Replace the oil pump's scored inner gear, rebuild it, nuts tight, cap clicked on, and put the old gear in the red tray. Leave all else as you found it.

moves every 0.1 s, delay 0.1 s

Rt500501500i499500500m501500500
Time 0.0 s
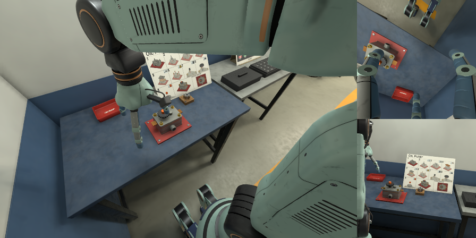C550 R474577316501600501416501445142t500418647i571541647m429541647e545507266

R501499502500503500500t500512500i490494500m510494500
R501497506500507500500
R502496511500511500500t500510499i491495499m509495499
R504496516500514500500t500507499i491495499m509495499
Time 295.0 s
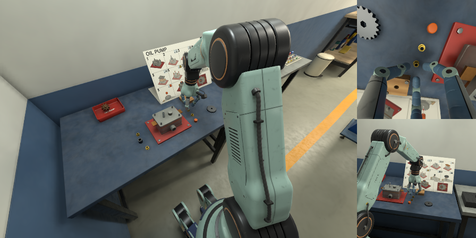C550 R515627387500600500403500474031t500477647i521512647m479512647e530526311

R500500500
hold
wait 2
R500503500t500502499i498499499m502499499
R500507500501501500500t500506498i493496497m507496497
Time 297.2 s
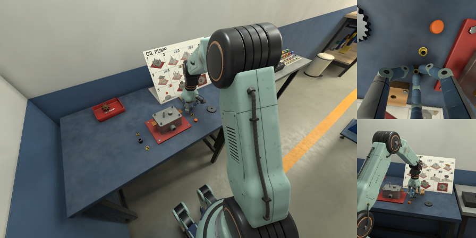C550 R515634387500600501403500475013t500485645i512507645m488507645e529528313

Ri494497497m506497497
R500499500t500505498i494497497m505497497
R500496500
R500492500m505497498
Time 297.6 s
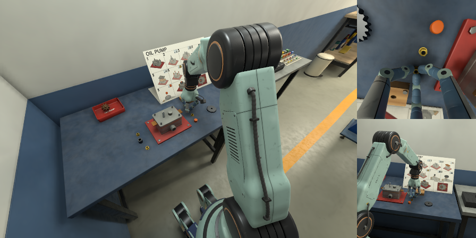C550 R515634387500600501403500475010t500486645i511506644m490506644e529528313

R500489500500498500500
R496484498500488500500
R492479495500477500500
R487471492500469500500
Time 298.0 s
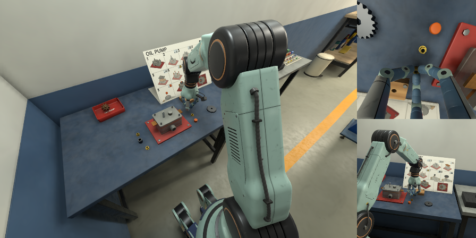C550 R515629386500600501405500468009t500486645i510506644m489506645e530526311

R484465490500463500500
R481463489500461500500
R479466488499462500500
R474474484499461500500
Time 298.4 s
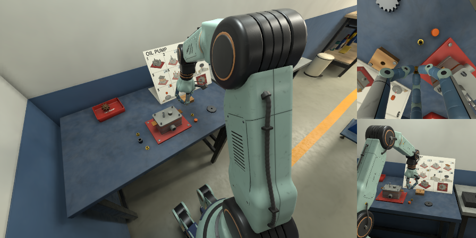C550 R508615382500600501434500425009t500486645i510506644m489506645e529521304

R470484482500462500500
R474495484500462500500
R481503487500463500500
R488506492500470500500
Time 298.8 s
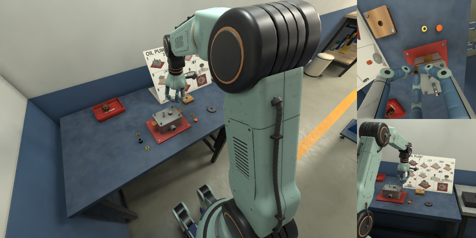C550 R498607376500600500479500402009t500486645i510506644m489506645e527519299

R492505495500479500500
R496502498500489501500
R499500500500496501500
Ri496497498
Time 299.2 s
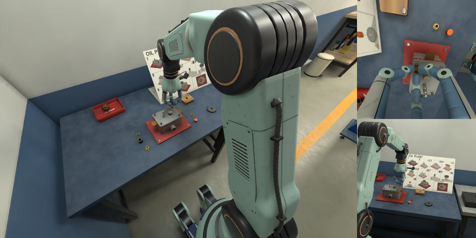C550 R493609373500600500519500402009t500486645i510506644m489506645e526519298

hold
hold
R500504500
R500507500500501499500
